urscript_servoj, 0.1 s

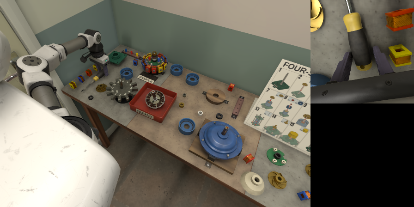R joints -73 100 108 68 73 78 -170, 715 420 816, -1 0 -100, 2 100 -1, 44. Torso joints 574. Base. Camera 199 -266 1499, 54 34 -77, 53 -85 -1
servoj([-1.2801, 1.7488, 1.8877, 1.1833, 1.2777, 1.3674, -2.9641])
rq_move(154)
set_torso([0.574])
set_base([0.000, 0.000, 0.0000])

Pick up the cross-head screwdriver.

servoj([-1.2797, 1.7438, 1.8912, 1.1833, 1.2809, 1.3618, -2.9645])
rq_move(165)
set_base([0.000, 0.000, 0.0001])
